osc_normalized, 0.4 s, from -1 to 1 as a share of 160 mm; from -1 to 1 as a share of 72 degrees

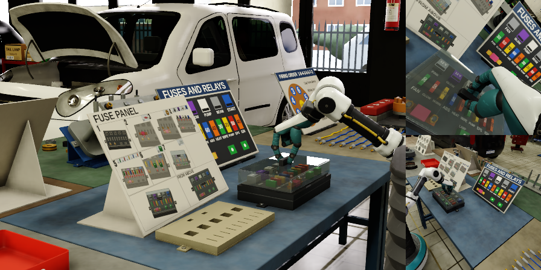R 448 -334 100, 3 -3 -100, 99 -16 3, 8, tips 17 35 125, 24 59 126, 8 58 126, -10 43 56, -22 42 51. Base. Camera 104 1147 457, 37 -91 -19, -93 -37 1

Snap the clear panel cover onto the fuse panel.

[-0.009, 0.003, 0.036, -0.005, -0.005, 0.007, 1.00, 0.000, 0.000, 0.000, 0.000, 0.000, 0.000, 0.000, 0.000, 0.000, 0.000, 0.000, 0.000, 0.000, 0.000, 0.000, 0.000, 0.000, 0.000]
